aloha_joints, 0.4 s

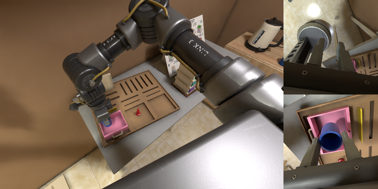R joints 100 -3 -112 104 -66 5 103, 428 7 118, 1 0 -100, 100 5 1, 43. L joints 151 52 -134 125 -77 32 -147, 399 385 347, 0 0 -100, 87 -50 0, 26. Torso joints 823. Base. Camera 118 -30 641, 55 -26 -79, -42 -91 0
[2.632, 0.905, -2.336, 2.184, -1.351, 0.560, -2.566, 0.23, 1.751, -0.057, -1.949, 1.813, -1.156, 0.079, 1.804, 0.39, 0.823, 0.000, 0.000, 0.000]

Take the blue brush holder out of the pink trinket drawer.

[2.635, 0.905, -2.336, 2.184, -1.353, 0.563, -2.567, 0.23, 1.820, 0.145, -1.964, 1.991, -1.152, 0.081, 1.766, 0.32, 0.822, 0.000, 0.000, 0.000]
